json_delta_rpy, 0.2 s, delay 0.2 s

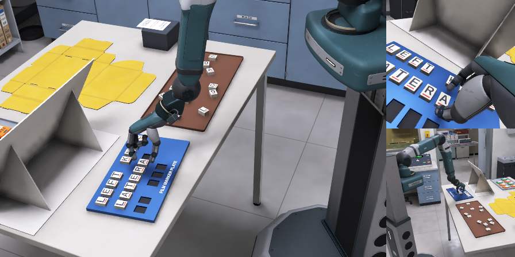R 618 -25 37, 16 28 -95, 87 -49 0, 22, tips 15 21 124, 15 70 125, 7 45 63. Base. Camera 689 1049 937, -16 -78 -61, -97 23 -5

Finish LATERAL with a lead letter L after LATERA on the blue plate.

{"arm": {"position": {"x": -31.5, "y": -34.4, "z": 2.2}, "rotation": {"roll": -0.3, "pitch": 0.1, "yaw": -4.0}, "grip": 0.22, "middle": {"middle_x": -0.6, "middle_y": 0.0, "middle_z": 3.3}}}
